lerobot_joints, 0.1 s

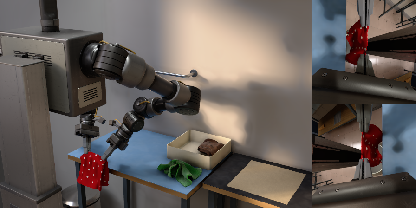R joints 58 24 -104 107 -50 -1 66, 255 -38 871, -46 46 -76, 89 22 -41, 2. L joints 64 23 -110 110 -51 -2 73, 254 67 872, -46 -35 -82, -89 18 42, 2. Torso joints 876. Base. Camera -900 -1088 1640, 79 53 -32, 55 -83 -1
{"right_j1.pos": 57.9, "right_j2.pos": 24.3, "right_j3.pos": -103.8, "right_j4.pos": 107.1, "right_j5.pos": -49.8, "right_j6.pos": -0.8, "right_j7.pos": 66.4, "right_grip.pos": 2, "left_j1.pos": 63.6, "left_j2.pos": 23.4, "left_j3.pos": -110.0, "left_j4.pos": 109.9, "left_j5.pos": -51.0, "left_j6.pos": -2.0, "left_j7.pos": 73.0, "left_grip.pos": 2, "t1.pos": 875.9, "forward.pos": 0.0, "left.pos": 0.0, "turn_left.pos": 0.0}

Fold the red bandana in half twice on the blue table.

{"right_j1.pos": 56.5, "right_j2.pos": 21.7, "right_j3.pos": -105.1, "right_j4.pos": 96.7, "right_j5.pos": -49.3, "right_j6.pos": 4.5, "right_j7.pos": 59.8, "right_grip.pos": 3, "left_j1.pos": 61.6, "left_j2.pos": 21.5, "left_j3.pos": -111.6, "left_j4.pos": 99.3, "left_j5.pos": -49.2, "left_j6.pos": 3.8, "left_j7.pos": 65.1, "left_grip.pos": 3, "t1.pos": 876.1, "forward.pos": 0.0, "left.pos": 0.0, "turn_left.pos": 0.0}
